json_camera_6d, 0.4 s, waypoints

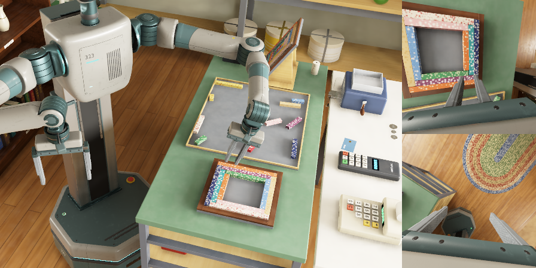R -422 135 1474, -5 76 65, -98 10 -19, 128. L 120 99 1828, -31 68 66, -94 -31 -12, 29. Base. Camera 1341, 4 -76 -64
{"right": {"position": [-0.422, 0.135, 1.474], "rotation": [0.205, 0.641, -0.740, -0.978, 0.097, -0.187], "gripper": 0.128}, "left": {"position": [0.120, 0.099, 1.828], "rotation": [-0.123, 0.661, -0.740, -0.942, -0.311, -0.121], "gripper": 0.029}, "base": [0.000, 0.000, 0.000]}

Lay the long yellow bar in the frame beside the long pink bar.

{"right": {"position": [-0.421, 0.135, 1.474], "rotation": [0.205, 0.641, -0.740, -0.978, 0.096, -0.187], "gripper": 0.128}, "left": {"position": [0.158, -0.013, 1.956], "rotation": [0.257, 0.704, -0.662, -0.936, 0.011, -0.352], "gripper": 0.029}, "base": [0.000, 0.000, 0.000]}
